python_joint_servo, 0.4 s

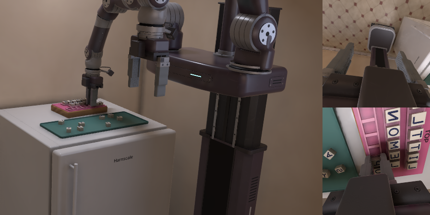R joints 92 69 18 67 0 26 -95, 47 -650 50, 0 -1 -100, 7 -100 1, 20. L joints -9 16 12 116 0 36 9, 391 136 320, 0 0 -100, 0 -100 0, 94. Torso joints 892. Base. Camera 1075 960 554, -65 -72 -26, -76 65 8
right.servo_j([1.599, 1.197, 0.309, 1.170, -0.003, 0.457, -1.666])
right.gripper.move(0.020)
left.servo_j([-0.161, 0.275, 0.212, 2.026, 0.000, 0.630, 0.161])
left.gripper.move(0.094)
torso.move(0.892)
base.move(0.000, 0.000, 0.000)

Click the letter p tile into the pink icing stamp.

right.servo_j([1.601, 1.190, 0.313, 1.179, -0.003, 0.452, -1.669])
right.gripper.move(0.030)
left.servo_j([-0.162, 0.272, 0.210, 2.026, 0.000, 0.634, 0.162])
